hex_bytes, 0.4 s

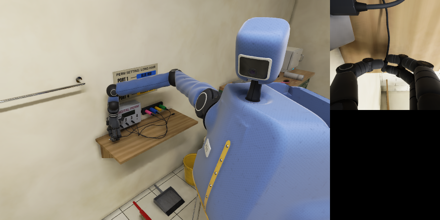R -342 860 1211, -7 99 -8, 63 -2 -78, 4, tips 0 -14 158, 15 13 159, -15 13 160. Base. Camera 1778, 2 45 89, 100 -3 0

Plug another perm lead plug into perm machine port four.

A7D9E64F779E7B7BA0FFF8008247EF8007ED7F88007E07ED800800803
